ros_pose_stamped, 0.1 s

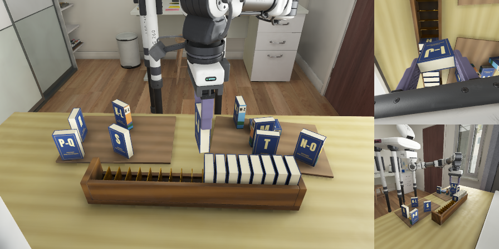R 795 -162 965, -1 0 -100, -99 13 1, 60. Base. Camera 1212 -307 1259, -78 21 -59, 27 96 -2
pose: {position: {x: 0.7953, y: -0.1617, z: 0.9655}, orientation: {x: 0.660, y: -0.752, z: -0.001, w: 0.003}}
gripper: {position: 0.0597}
base: {forward: 0.0000, left: 0.0000, turn_left: 0.000}

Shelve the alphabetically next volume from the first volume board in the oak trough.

pose: {position: {x: 0.8088, y: -0.1744, z: 0.9525}, orientation: {x: 0.602, y: -0.798, z: -0.001, w: 0.003}}
gripper: {position: 0.0531}
base: {forward: 0.0001, left: 0.0000, turn_left: 0.000}
